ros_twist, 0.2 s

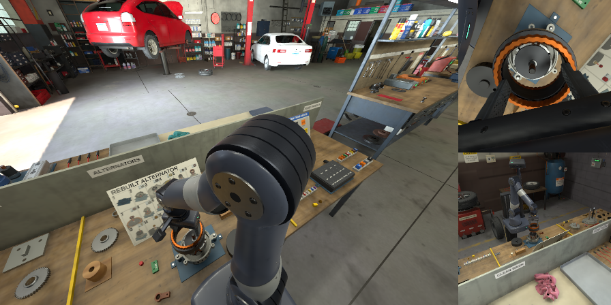R 319 118 237, 0 0 -100, 64 77 0, 79. Base. Camera 15 111 821, 67 -39 -63, -50 -87 0

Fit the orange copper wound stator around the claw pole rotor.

twist: {linear: {x: 0.015, y: -0.062, z: -0.120}, angular: {x: 0.02, y: 0.01, z: 0.00}}
gripper: {position: 0.110}
cmd_vel: {linear: {x: 0.000, y: 0.000}, angular: {z: 0.00}}
